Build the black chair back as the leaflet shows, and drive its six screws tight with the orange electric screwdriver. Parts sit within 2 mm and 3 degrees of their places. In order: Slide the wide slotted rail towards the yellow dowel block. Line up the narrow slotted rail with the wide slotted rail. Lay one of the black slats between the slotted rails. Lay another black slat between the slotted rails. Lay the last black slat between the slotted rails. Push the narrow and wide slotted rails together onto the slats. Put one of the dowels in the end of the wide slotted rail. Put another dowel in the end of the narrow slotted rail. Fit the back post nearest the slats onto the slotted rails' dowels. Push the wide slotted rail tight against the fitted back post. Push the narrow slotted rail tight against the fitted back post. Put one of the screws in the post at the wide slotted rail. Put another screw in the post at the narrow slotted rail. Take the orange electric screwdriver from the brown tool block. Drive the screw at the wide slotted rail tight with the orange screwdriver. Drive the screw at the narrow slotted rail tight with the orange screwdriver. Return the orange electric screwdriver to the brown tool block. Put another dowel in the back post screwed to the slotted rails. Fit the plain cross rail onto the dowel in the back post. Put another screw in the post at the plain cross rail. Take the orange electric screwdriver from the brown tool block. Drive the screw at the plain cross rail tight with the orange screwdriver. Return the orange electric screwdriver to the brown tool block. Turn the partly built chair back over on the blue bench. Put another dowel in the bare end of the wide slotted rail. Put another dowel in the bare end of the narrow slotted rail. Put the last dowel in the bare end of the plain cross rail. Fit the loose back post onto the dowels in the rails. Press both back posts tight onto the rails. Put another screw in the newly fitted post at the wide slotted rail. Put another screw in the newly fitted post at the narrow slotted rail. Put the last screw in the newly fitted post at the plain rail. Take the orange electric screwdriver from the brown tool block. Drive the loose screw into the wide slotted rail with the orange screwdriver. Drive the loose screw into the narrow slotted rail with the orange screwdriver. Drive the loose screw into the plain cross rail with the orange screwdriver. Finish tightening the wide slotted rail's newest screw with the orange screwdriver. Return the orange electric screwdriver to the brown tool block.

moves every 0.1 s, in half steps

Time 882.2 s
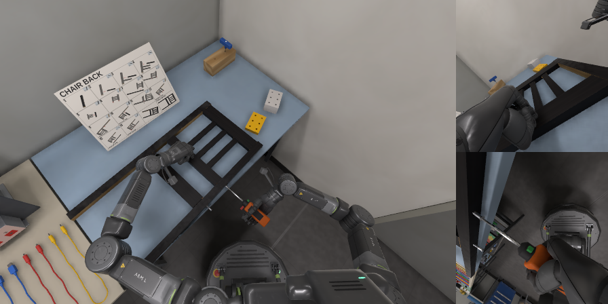C565 R536729287426502432496600507000t516540619i520554621m505544622r488549620l472564609e643711282 L478723351531593521436537432000t521456580i517452625m506456575r490459566l478461560e429679252

Li502511495
hold
R497498508 Li502512495
hold
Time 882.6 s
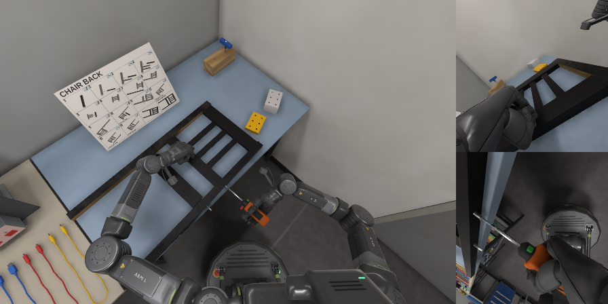C565 R536729287426502432496600507000t516540619i520554621m505544622r488549620l472564609e643711282 L478723351531593521436537432000t521456580i517451625m506456575r490459566l478461560e429679252

hold
hold
hold
Li502512495
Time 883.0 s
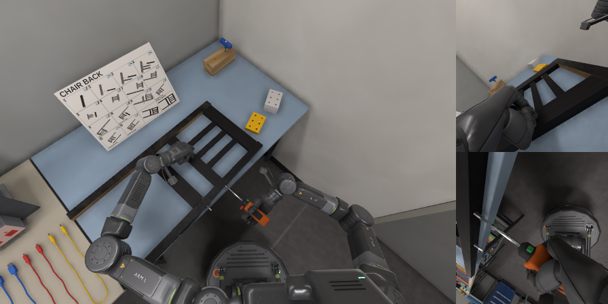C565 R536729287427502432496600507000t516540619i520554621m505544622r488549620l472564609e643711282 L478723351531593521436537432000t521456580i517452625m506456575r490459566l478461560e429679252

hold
hold
hold
R497498508
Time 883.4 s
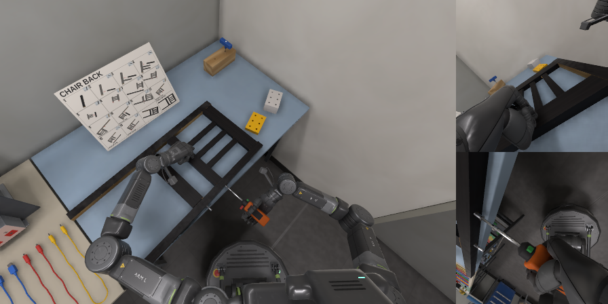C565 R536729287427502432496600507000t516540619i520554621m505544622r488549620l472564609e643711282 L478723351531593521436537432000t521456580i517452625m506456575r490459566l478461560e429679252

hold
Li502513495
R497498508
R495498509 Li502512495
